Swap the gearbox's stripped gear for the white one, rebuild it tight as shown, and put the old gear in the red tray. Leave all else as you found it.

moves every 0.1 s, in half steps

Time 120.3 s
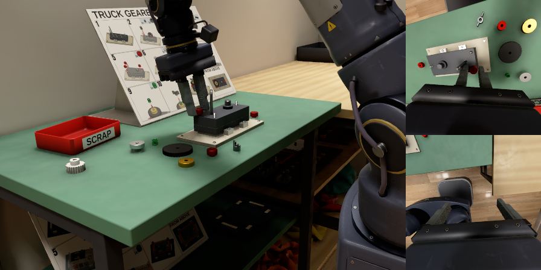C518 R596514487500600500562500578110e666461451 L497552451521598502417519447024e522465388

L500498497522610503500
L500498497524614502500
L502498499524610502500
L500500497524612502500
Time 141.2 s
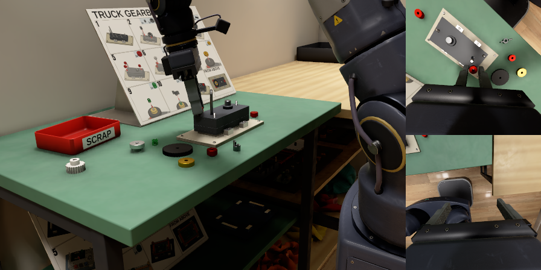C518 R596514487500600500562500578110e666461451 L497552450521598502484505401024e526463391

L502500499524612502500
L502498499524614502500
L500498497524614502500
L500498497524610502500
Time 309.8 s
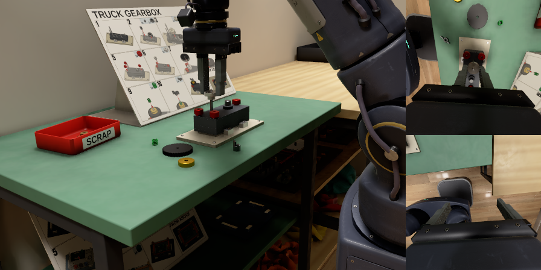C518 R596514487500600500562500578110e666461451 L504543452500600500420500560028e515465377

L500508497
L500510497
L502510499
L502510499
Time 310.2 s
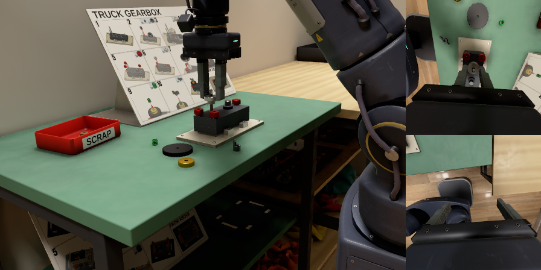C518 R596514487500600500562500578110e666461451 L504546452500600500420500560028e515465377

L500508497
L500510497
L502510499
L502510499
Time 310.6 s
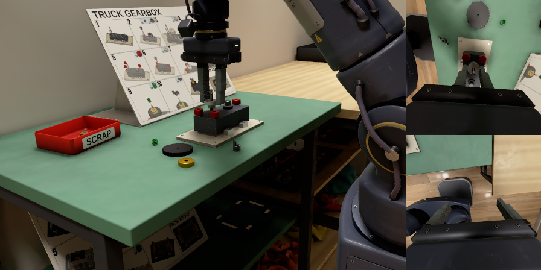C518 R596514487500600500562500578110e666461451 L504548452500600500420500560028e515466378

L500510497
L500510497
L502510499
L500510500
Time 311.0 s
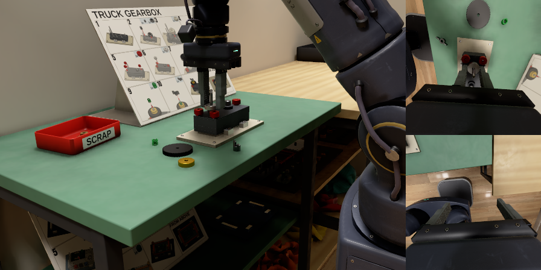C518 R596514487500600500562500578110e666461451 L504550452500600500420500560028e514466378

L500510500
L500506497
L500504497
hold
hold
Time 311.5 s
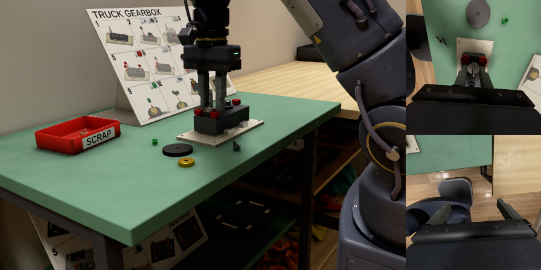C518 R596514487500600500562500578110e666460451 L504551452500600500420500560028e514467379

L500498497
hold
hold
hold
L502498499500500500540
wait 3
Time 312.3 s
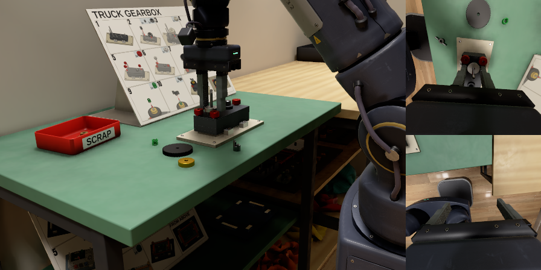C518 R596514487500600500562500578110e666461451 L504551452500600500420500560039e514467379

hold
hold
hold
hold
hold
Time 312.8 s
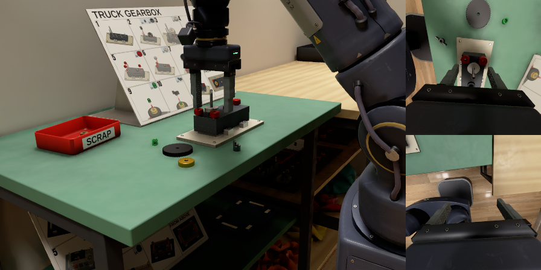C518 R596514487500600500562500578110e666461451 L504551452500600500420500560068e514467379

L500482497
L500462497
L502446499
L500444497
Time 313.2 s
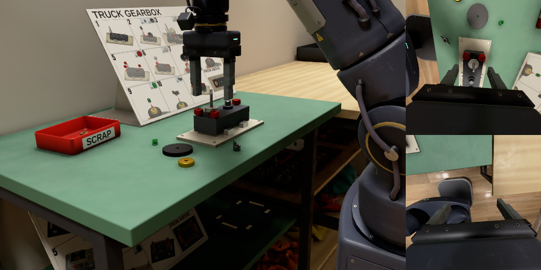C518 R596514487500600500562500578110e666461451 L504543452500600500420500560068e515465377

L493456488
L485476476
L471500457
L459522441
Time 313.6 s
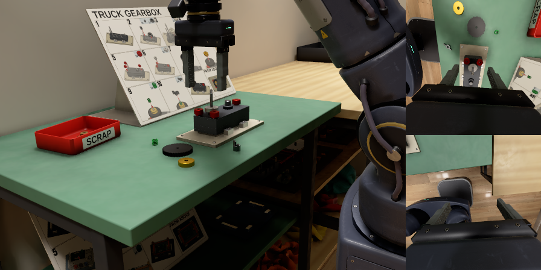C518 R596514487500600500562500578110e666461451 L499540446500600500420500560068e516463373

L452538431
L453546433500502500500
L456554438
L463558447
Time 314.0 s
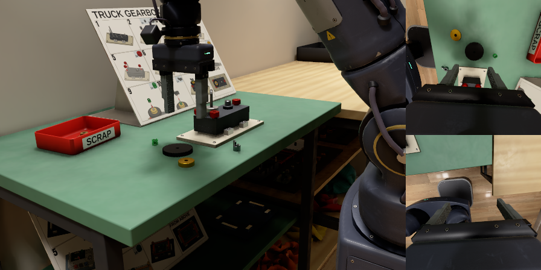C518 R596514487500600500562500578110e666460451 L490550433500600500420500560068e515464365

L475550463
L486540478
L496522491
L499508496
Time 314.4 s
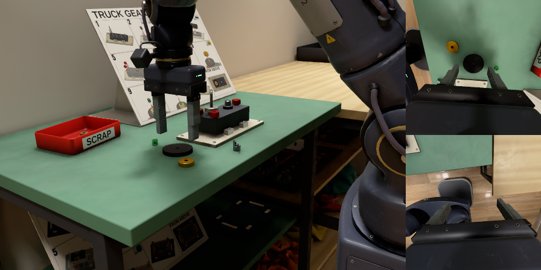C518 R596514487500600500562500578110e666461451 L487558429500600500420500560068e513465363

hold
hold
L502518499
L500536497
L500536497
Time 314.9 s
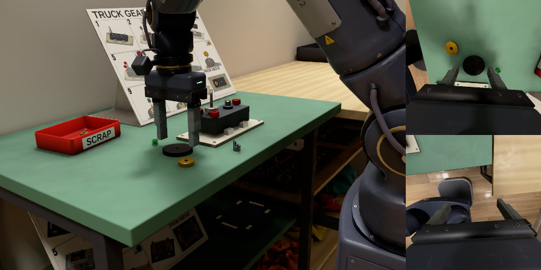C518 R596514487500600500562500578110e666461451 L487562429500600500420500560068e512466364

L499524498
L502512499
L502504499
hold
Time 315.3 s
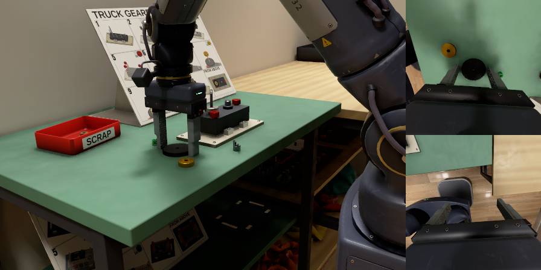C518 R596514487500600500562500578110e666461451 L487565429500600500420500560068e510467365

hold
L502498499500500500477
hold
hold
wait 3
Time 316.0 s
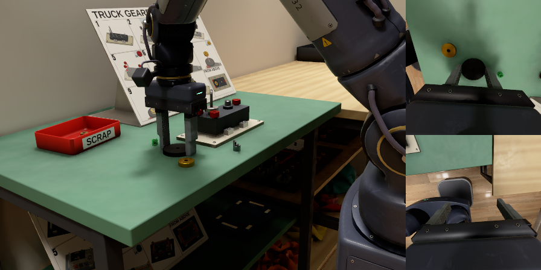C518 R596514487500600500562500578110e666461451 L487565429500600500420500560054e510467365

L502494499
L502488499
L504466502
L507438510
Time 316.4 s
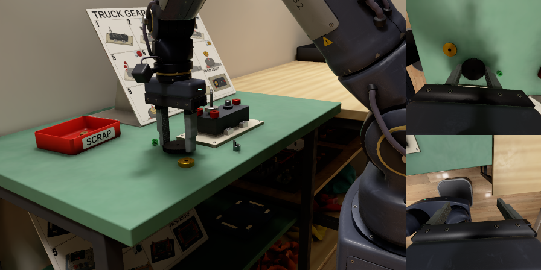C518 R596514487500600500562500578110e666461451 L487562429500600500420500560054e512466365

L517420520
L525416531
L536422545
L542428556
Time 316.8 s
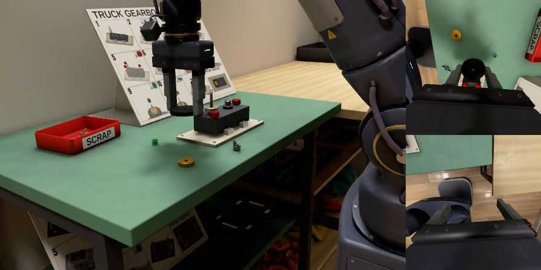C518 R596514487500600500562500578110e666461451 L492545435500600500420500560054e516463365

L546442558
L548456561
L543476555
L533498541
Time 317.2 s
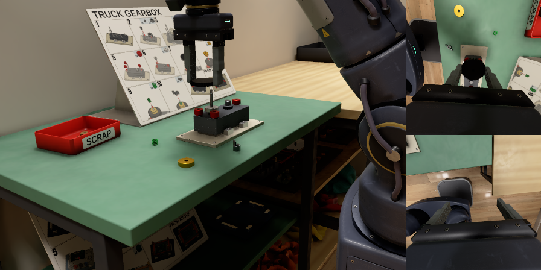C518 R596514487500600500562500578110e666460451 L501536448500600499420500560054e517463373

L518514521
L507516510
L503510500
L500504497
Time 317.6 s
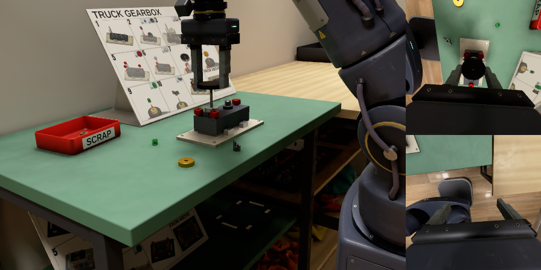C518 R596514487500600500562500578110e666461451 L504539451500600499420500560054e517464376

hold
hold
hold
L500500497
L500504497
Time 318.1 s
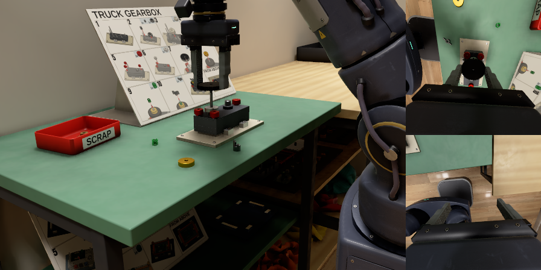C518 R596514487500600500562500578110e666461451 L503539451500600500420500560054e517464376

L502508499
L502510499
L500510497
L500508497
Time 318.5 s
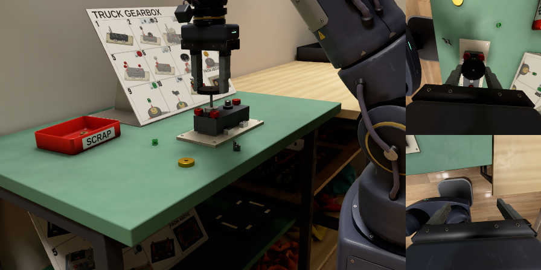C518 R596514487500600500562500578110e666461451 L503542451500600500420500560054e516464376

L502508499
L502508499
L502510499
L500510497
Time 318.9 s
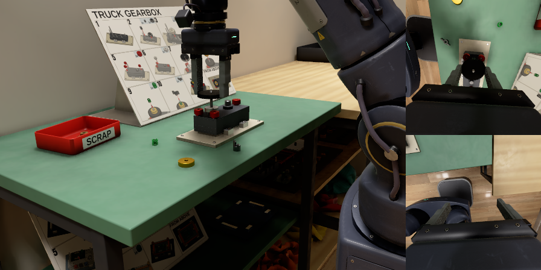C518 R596514487500600500562500578110e666461451 L503544451500600500420500560054e516465377

L500508497
L502508499
L500508500
L500510500
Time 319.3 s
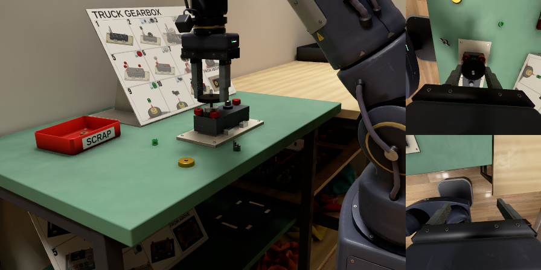C518 R596514487500600500562500578110e666461451 L503546451500600499420500560054e516465377

L500508497
L500508497
L500508497
L502510499
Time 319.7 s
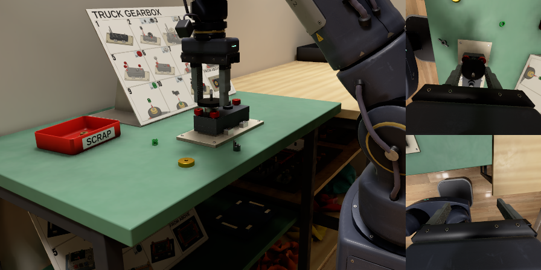C518 R596514487500600500562500578110e666461451 L503548451500600500420500560054e515465377

L502510499
L502508499
L500506497
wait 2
L502498499
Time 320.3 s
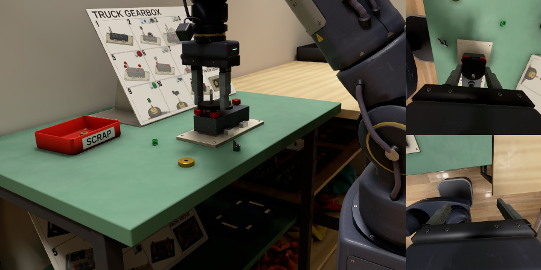C518 R596514487500600500562500578110e666460451 L503549451500600500420500560054e515466378

hold
hold
hold
L502498499500500500510
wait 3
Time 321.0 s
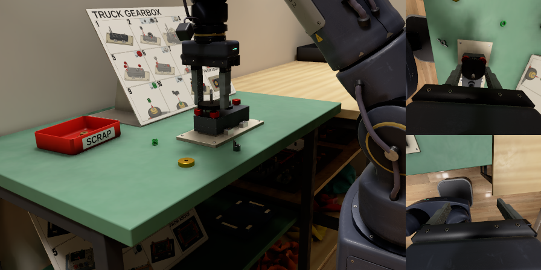C518 R596514487500600500562500578110e666461451 L503549451500600499420500560057e515466378

hold
L500500497
L500494497
L500480497
